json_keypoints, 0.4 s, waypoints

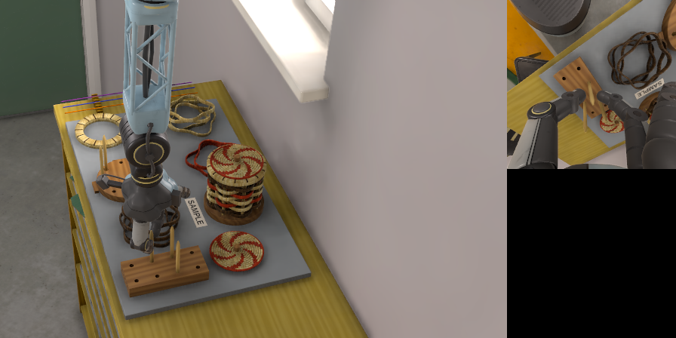R 531 -131 117, 6 7 -100, 67 74 9, 19, tips 0 -22 176, 30 122 159, 0 20 178, -30 124 157. Base. Camera 119 -1235 1315, 38 66 -65, 89 -45 7
{"arm": {"points": [524.0, -139.9, 236.1, 518.2, -145.5, 114.8, 544.2, -116.8, 118.5], "thumb": [0.0, -22.3, 175.9], "index": [30.3, 122.0, 159.4], "middle": [0.0, 19.9, 178.2], "ring": [-30.3, 124.2, 156.9]}, "base": [0.0, 0.0, 0.000]}

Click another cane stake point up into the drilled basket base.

{"arm": {"points": [523.8, -140.2, 235.1, 523.2, -140.1, 114.5, 539.0, -122.7, 116.7], "thumb": [0.0, -14.2, 176.0], "index": [30.3, 124.6, 156.8], "middle": [0.0, 11.5, 178.2], "ring": [-30.3, 124.2, 157.0]}}
